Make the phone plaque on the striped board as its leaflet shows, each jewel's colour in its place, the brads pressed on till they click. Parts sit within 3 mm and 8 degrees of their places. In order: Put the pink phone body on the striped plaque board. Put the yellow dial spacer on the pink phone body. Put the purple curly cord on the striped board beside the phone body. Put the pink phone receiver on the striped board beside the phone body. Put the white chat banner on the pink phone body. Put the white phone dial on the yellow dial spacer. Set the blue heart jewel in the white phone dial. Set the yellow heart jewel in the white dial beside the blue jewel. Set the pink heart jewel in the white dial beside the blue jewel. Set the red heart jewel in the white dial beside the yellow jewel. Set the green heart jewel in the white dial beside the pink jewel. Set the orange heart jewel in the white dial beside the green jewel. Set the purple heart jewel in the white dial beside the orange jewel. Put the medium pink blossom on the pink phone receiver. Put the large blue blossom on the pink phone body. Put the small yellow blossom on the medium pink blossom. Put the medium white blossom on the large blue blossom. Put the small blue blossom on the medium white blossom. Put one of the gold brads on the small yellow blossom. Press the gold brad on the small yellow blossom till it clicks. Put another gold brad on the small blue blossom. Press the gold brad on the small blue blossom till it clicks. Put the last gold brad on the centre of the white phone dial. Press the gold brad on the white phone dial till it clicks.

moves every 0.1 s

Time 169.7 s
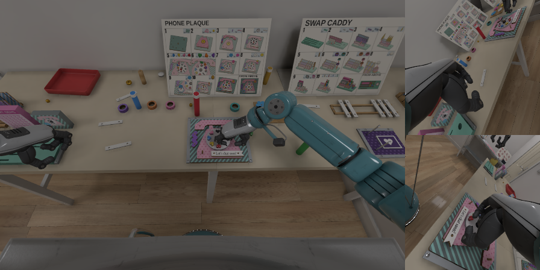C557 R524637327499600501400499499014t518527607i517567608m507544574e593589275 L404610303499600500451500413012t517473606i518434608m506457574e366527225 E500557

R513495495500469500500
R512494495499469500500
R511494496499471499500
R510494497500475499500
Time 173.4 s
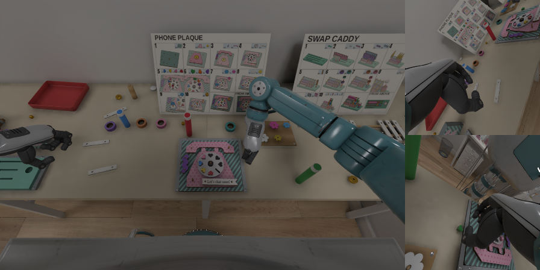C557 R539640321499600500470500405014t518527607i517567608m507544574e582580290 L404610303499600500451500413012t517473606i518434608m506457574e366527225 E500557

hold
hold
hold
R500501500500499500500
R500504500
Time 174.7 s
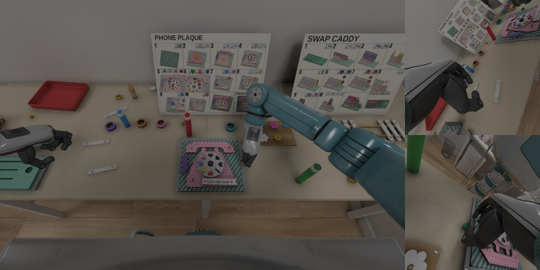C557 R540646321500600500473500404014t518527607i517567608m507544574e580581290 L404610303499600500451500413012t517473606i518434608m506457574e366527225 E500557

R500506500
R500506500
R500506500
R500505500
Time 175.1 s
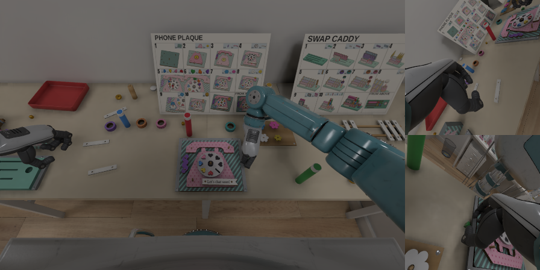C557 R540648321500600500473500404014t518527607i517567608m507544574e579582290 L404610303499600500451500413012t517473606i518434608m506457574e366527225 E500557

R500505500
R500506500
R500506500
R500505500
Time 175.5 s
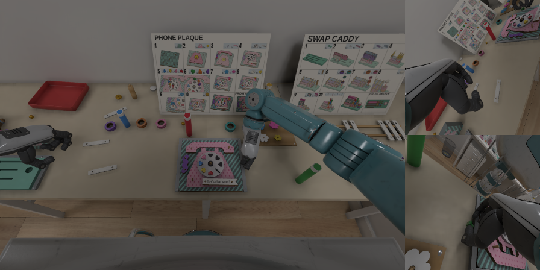C557 R540651321500600500473500404014t518527607i517567608m507544574e578582289 L404610303499600500451500413012t517473606i518434608m506457574e366527225 E500557

R500504500
hold
R500501500
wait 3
Rt500505500i501495500
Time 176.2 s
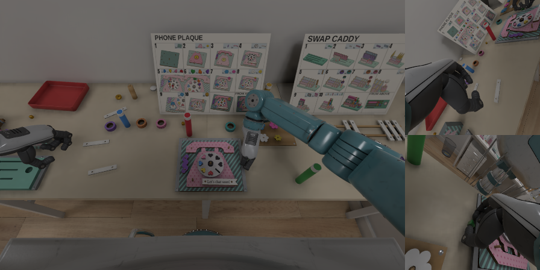C557 R540652321500600500473500404014t518527607i517567608m507544574e577582289 L404610303499600500451500413012t517473606i518434608m506457574e366527225 E500557

hold
Ri500495500
Ri500495500
Rt500501500i500495500
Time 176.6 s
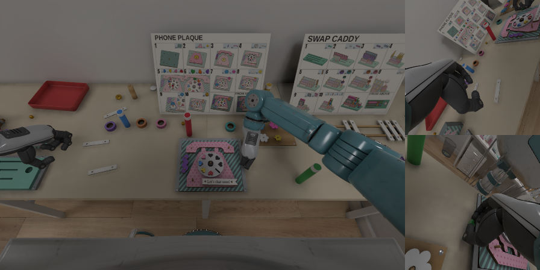C557 R540652321500600500473500404006t518532607i518561608m507544574e577582289 L404610303499600500451500413012t517473606i518434608m506457574e366527225 E500557

Rt500502500i501495500
Rt500501500i500499500
Rt500501499i500499499
Rt500503497i500497497m500500497
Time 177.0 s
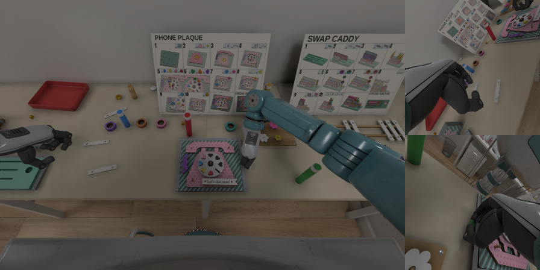C557 R540652321500600500473500404005t518532607i518559608m507544574e577582289 L404610303499600500451500413012t517473606i518434608m506457574e366527225 E500557

Rt500504497i501495497
Rm500500497
Rt500504498i501494498m500500497
Rm500500497
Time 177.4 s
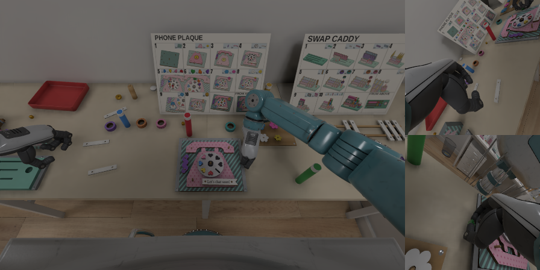C557 R540652321500600500473500404003t518533606i518559607m507544570e577582289 L404610303499600500451500413012t517473606i518434608m506457574e366527225 E500557

Rm500500497
Rm500500497
R500497500
R500493500m500500497
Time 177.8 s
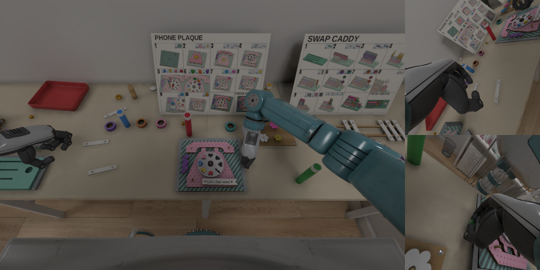C557 R540651321500600500473500404003t518533606i518558608m507544566e578582289 L404610303499600500451500413012t517473606i518434608m506457574e366527225 E500557

R498488500500503500500
R496484500500508500500
R493484500500514500500i501494497m500501498
R489487500500520500500
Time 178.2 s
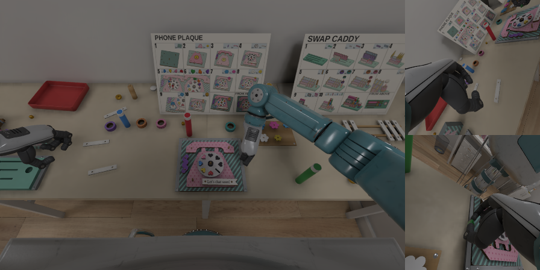C557 R538645321500600500462500407003t518533606i518558608m507544564e581582288 L404610303499600500451500413012t517473606i518434608m506457574e366527225 E500557

R486490501500526500500
R484493501500529500500
R483494501500530501500e513506488
R483495501500531501500
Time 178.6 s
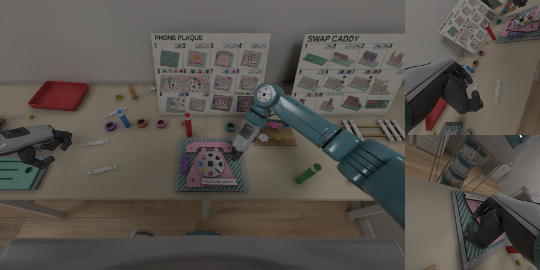C557 R531642321500600500429500430004t518533606i518558608m507545563e586585284 L404610303499600500451500413012t517473606i518434608m506457574e366527225 E500557

R484496501500531501500
R483497501500531500500
R483497501500531500500
R483498500500530501500
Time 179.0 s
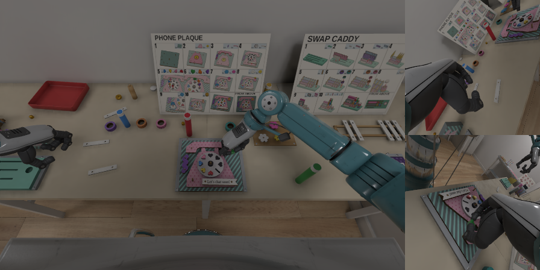C557 R525640321501600500407501464004t518533606i518558608m507545563e590589278 L404610303499600500451500413012t517473606i518434608m506457574e366527226 E500557

R484498500500530501500
R484498500500531500500
R483499501500531500500
R482500501500531501500
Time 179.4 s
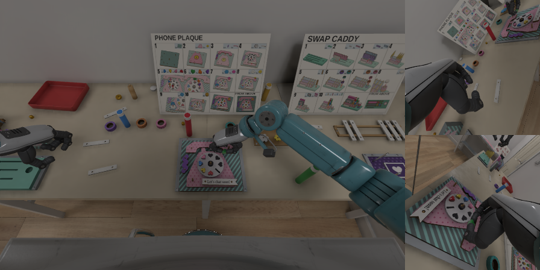C557 R517639322501600500401501514004t518533606i518558608m507545563e591593271 L404610303499600500451500413012t517473606i518434608m506457574e366527226 E500557

R483500501501531501500
R483501500501530500500
R484502500500528500500
R486504501500526500500
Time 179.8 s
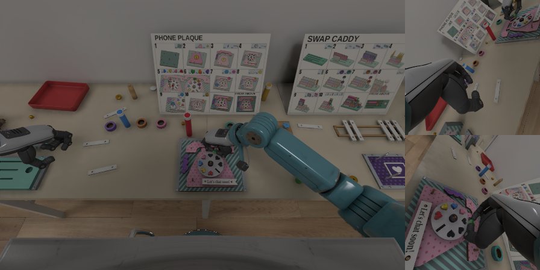C557 R510640322500600500416500554003t518534606i518558608m507545563e585600265 L404610303499600500451500413012t517473606i518434608m506457574e366527226 E500557

R489506501500521500500
R492509500500514500500
R496509500501508500500
R498505500501504500500
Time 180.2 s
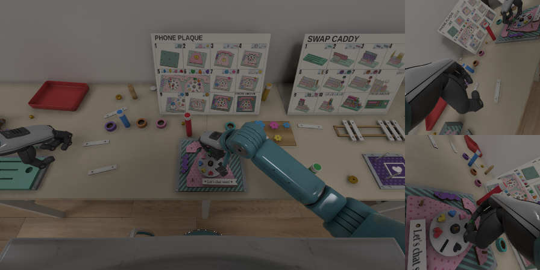C557 R506643322500600500431500572004t518533606i518558608m507545563e579604260 L404610303499600500451500413012t517473606i518434608m506457574e366527226 E500557

hold
hold
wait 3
R502502500
R503504500
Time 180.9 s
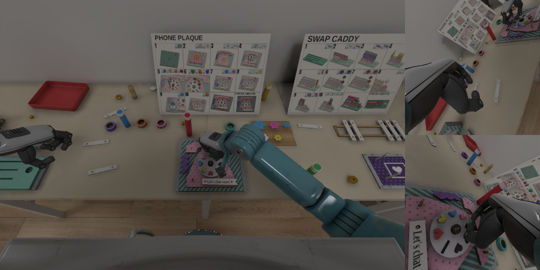C557 R506644322500600501432499573004t518533606i518558608m507545563e579604259 L404610303499600500451500413012t517473606i518434608m506457574e366527226 E500557

R502505500
R500505500
R500505500
R500504500t501504498i501493496
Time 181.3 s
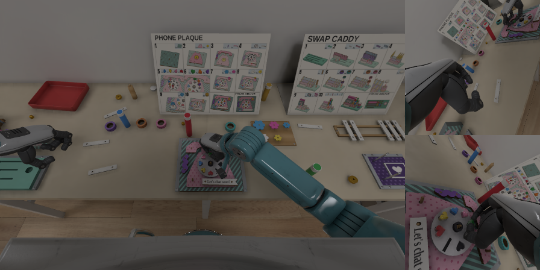C557 R507646322500600501432499573004t518533606i518558608m507545563e579604259 L404610303499600500451500413012t517473606i518434608m506457574e366527226 E500557

hold
R500502500
hold
hold
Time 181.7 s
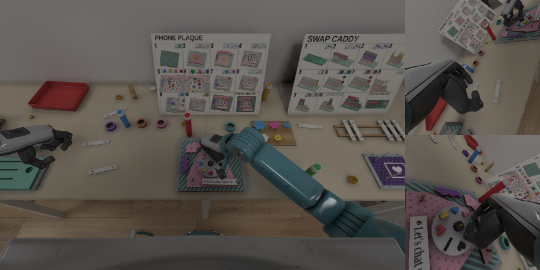C557 R507647322500600501432499573004t518533606i518558608m507545563e579604259 L404610303499600500451500413012t517473606i518434608m506457574e366527226 E500557

Rt500503499i501495498
Rt500501499i500498499
Rt500499500i500501500
Rt500498500
Rt500497501i500502500
Rt500497501i500503500
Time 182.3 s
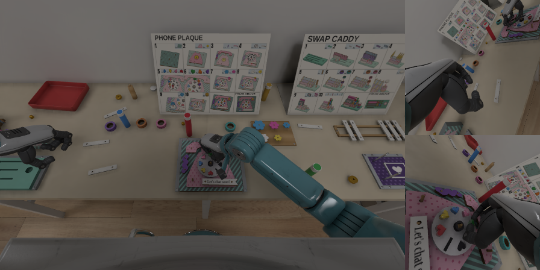C557 R507647322500600501432499573007t518531607i518560608m507545563e579604259 L404610303499600500451500413012t517473606i518434608m506457574e366527226 E500557

Rt500497500i500504500
Ri499503500
R500499500
R500494500t500501500
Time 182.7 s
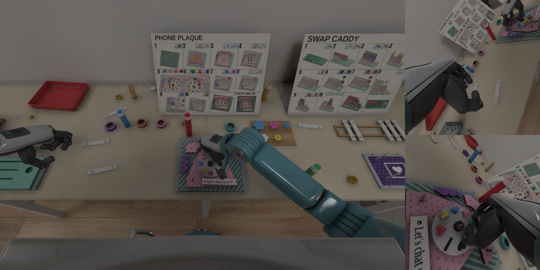C557 R507646322500600501432500573011t518529606i518563608m507545563e579604258 L404610303499600500451500413012t517473606i518434608m506457574e366527225 E500557

R501488500t499498500i499504500m500499503
R504479500500501500500m500499507
R509471500500503500500m500498507
R522467499500507499500i500501500m500499507
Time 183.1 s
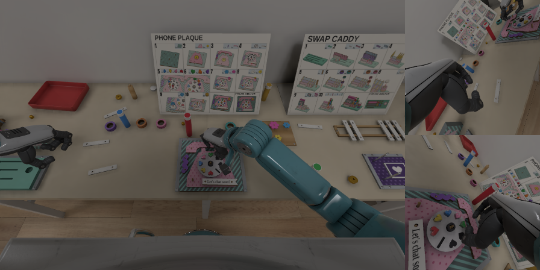C557 R510636322500600501434499575014t517527606i517567608m507543570e581603260 L404610303499600500451500413012t517473606i518434608m506457574e366527225 E500557

R534467497500511499500m499500505
R544471495500515500500
R549476495499517500500
R552481495499518500500m500500501
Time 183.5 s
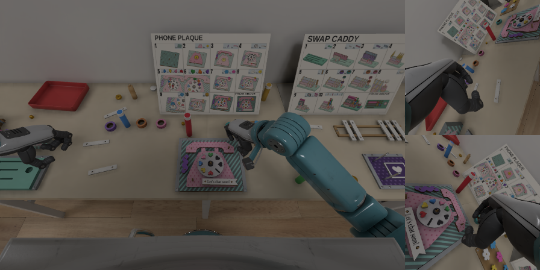C557 R529624320500600501452499588014t517527606i517567608m506543573e591601255 L404610303499600500451500413012t517473606i518434608m506457574e366527226 E500557

R553484496500518500500
R553487495500518500500
R554489495499518499500
R554491495499518499500
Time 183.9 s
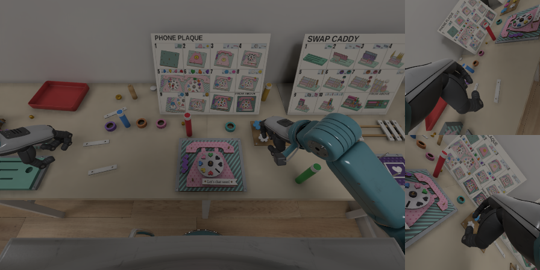C557 R552619319500600500477500597014t517527606i517567608m506543574e603597246 L404610303499600500451500413012t517473606i518434608m506457574e366527226 E500557

R554492495500518499500
R554494495500518500500
R554495495500519500500
R554496495500519499500
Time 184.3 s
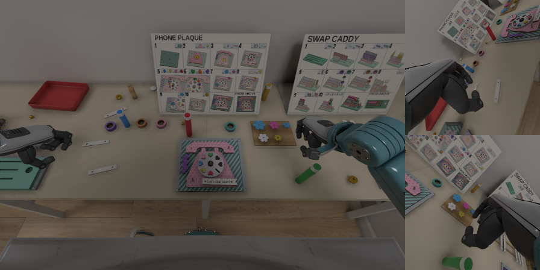C557 R575616317500600501504499600014t517527606i517567608m506543574e613591236 L404610303499600500451500413012t517473606i518434608m506457574e366527226 E500557

R554497495500518499500
R555499495499518500500
R555500495499519500500
R554501495500519499500
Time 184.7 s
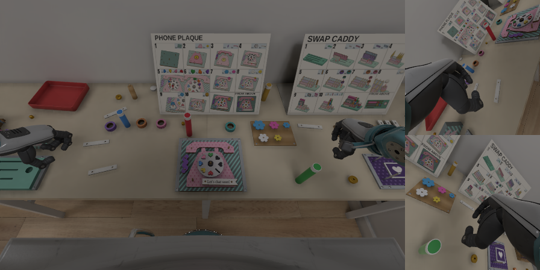C557 R598616315499600500531500595014t517527606i517567608m506543574e617586226 L404610303499600500451500413012t517473606i518434608m506457574e366527226 E500557

R554501495500518499500
R554502495500518499500
R555504495500519499500
R554505495500519499500
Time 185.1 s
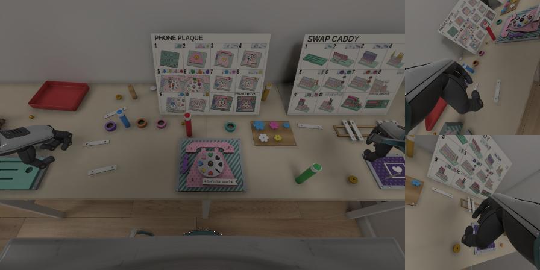C557 R622617313500600500556500583014t517527606i517567608m506543574e617585222 L404610303499600500451500413012t517473606i518434608m506457574e366527226 E500557

R554505495500518499500
R554506495500518499500
R554508495500518500500
R554509495500518500500
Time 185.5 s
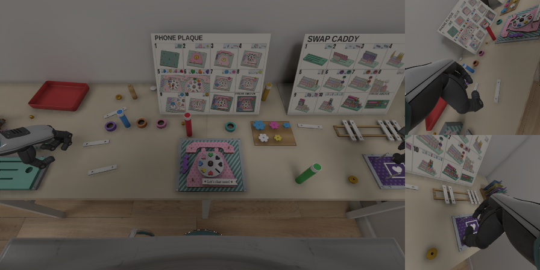C557 R645620311499600500576501565014t517527606i517567608m506543574e617585222 L404610303499600500451500413012t517473606i518434608m506457574e366527226 E500557

R554510496500518499500
R553512496500518499500
R551514496500518499500
R546515496500516499500e505495518
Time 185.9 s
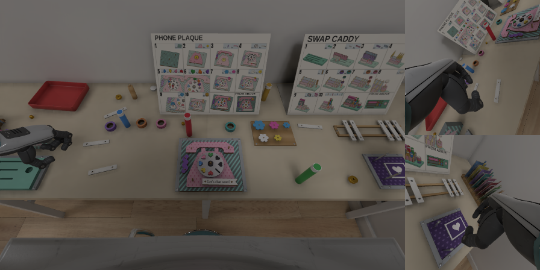C557 R667625309499600500590501543014t517527606i517567608m506543574e619584229 L404610303499600500451500413012t517473606i518434608m506457574e366527226 E500557

R539516496500513499500e505495517
R528517497500510499500
R518517499500506499500
R509511500500503499500
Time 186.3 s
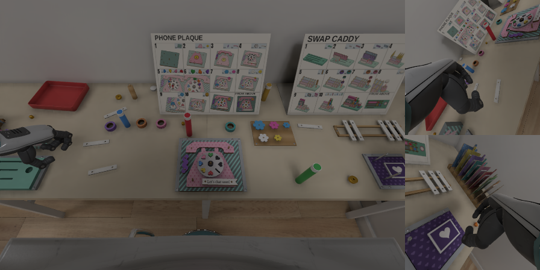C557 R678632308499600500595501532014t517527606i517567608m506543574e620583235 L404610303499600500451500413012t517473606i518434608m506457574e366527225 E500557

hold
hold
hold
B499499500
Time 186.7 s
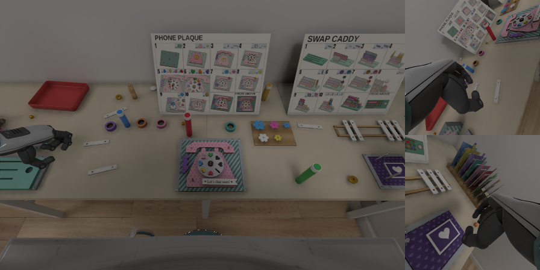C557 R678632308500600500595500531014t517527606i517567608m506543574e619583236 L404610303499600500451500413012t517473606i518434608m506457574e366527226 E500557

B496491500
B490477499
B485464499
R503502499 B483459499
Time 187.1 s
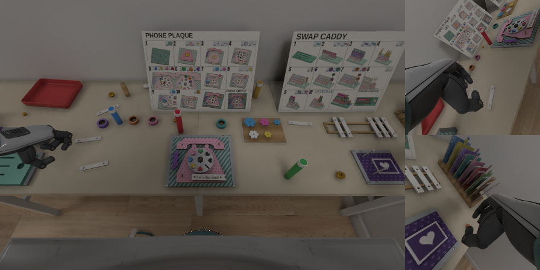C557 R678632308500600500595500531014t517527606i517567608m506543574e617584237 L404610303499600500451500413012t517473606i518434608m506457574e363527227 E500557

B485462500
B489474500
hold
hold
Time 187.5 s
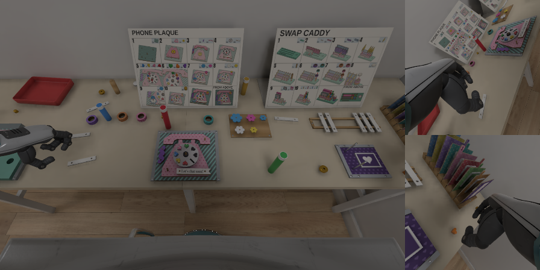C557 R678633308500600500595500531014t517527606i517567608m506543574e619584236 L404610303499600500451500413012t517473606i518434608m506457574e365527226 E500557

hold
hold
hold
hold
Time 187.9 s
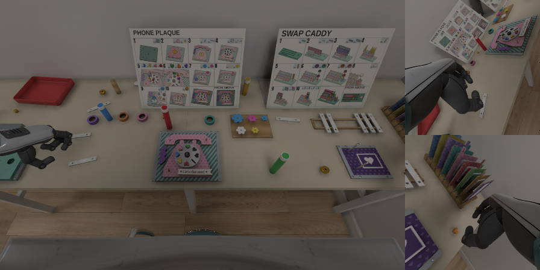C557 R678632308500600500595500531014t517527606i517567608m506543574e619584236 L404610303499600500451500413012t517473606i518434608m506457574e365527226 E500557

hold
R499508500
R500516500
R500520501
